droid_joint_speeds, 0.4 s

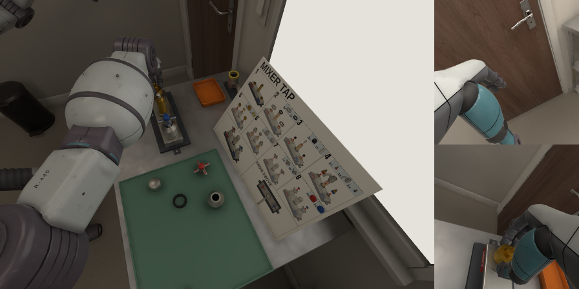R joints 139 41 -99 106 101 -50 -5, 728 -8 78, 2 -1 -100, 38 93 0, 31, tips 22 32 153, 34 83 154, 9 84 154. L joints 90 67 -19 108 69 -97 24, 705 476 205, 0 0 -100, -100 0 0, 119, tips 22 14 152, 30 -130 154, 6 -130 154. Torso joints 278. Base. Camera 691 -611 618, 23 47 -85, 91 -41 2

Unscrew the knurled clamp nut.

[-0.35, -0.24, 0.45, -0.53, 0.71, -0.85, -1.81, 0.87, 0.000, 0.000, 0.000, 0.000, 0.000, 0.000, 0.000, 0.000, 0.000, 0.01, 0.02, -0.02, 0.00, 0.02, 0.01, 0.01, 0.00, 0.000, 0.000, 0.000, 0.000, 0.000, 0.000, 0.000, 0.000, 0.000, -0.002, 0.000, 0.000, 0.000]
